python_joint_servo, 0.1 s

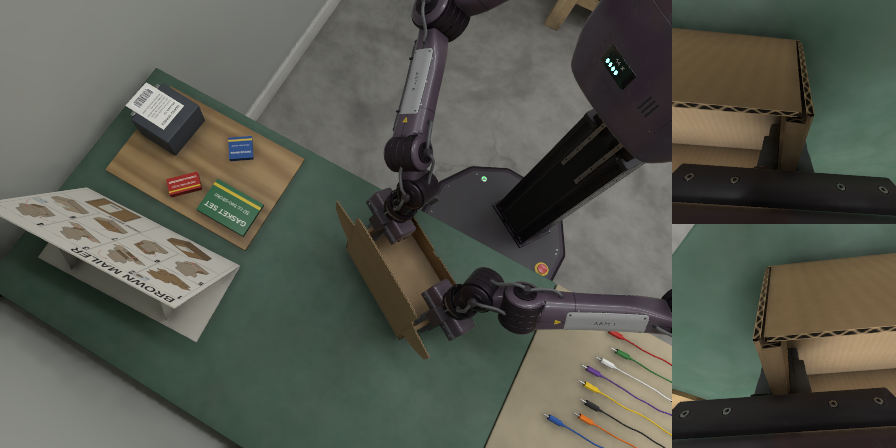R joints 37 25 -69 81 -39 -55 102, 519 -62 834, 41 1 -91, -3 100 0, 9. L joints 14 32 -40 90 -30 -58 75, 513 168 834, 42 1 -91, -3 100 0, 9. Torso joints 860. Base. Camera 776 180 1974, -16 -25 -95, -89 46 3
right.servo_j([0.652, 0.436, -1.208, 1.421, -0.676, -0.966, 1.781])
right.gripper.move(0.009)
left.servo_j([0.247, 0.556, -0.701, 1.579, -0.518, -1.005, 1.304])
left.gripper.move(0.009)
torso.move(0.860)
base.move(0.000, 0.000, 0.000)

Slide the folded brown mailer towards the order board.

right.servo_j([0.651, 0.434, -1.209, 1.418, -0.674, -0.968, 1.783])
right.gripper.move(0.008)
left.servo_j([0.248, 0.556, -0.704, 1.578, -0.516, -1.004, 1.302])
left.gripper.move(0.007)
base.move(0.000, -0.003, 0.003)
